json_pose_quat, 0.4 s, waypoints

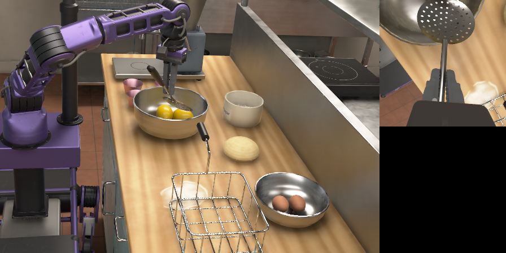R 151 428 217, -3 1 -100, 58 81 0, 8. Camera 1571 134 893, -85 22 -48, 20 97 10
{"arm": {"position": [0.151, 0.428, 0.217], "rotation": [0.014, -0.306, -0.952, -0.003], "gripper": 0.008}}

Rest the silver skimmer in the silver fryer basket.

{"arm": {"position": [0.231, 0.398, 0.261], "rotation": [0.079, -0.486, -0.869, -0.043], "gripper": 0.000}}
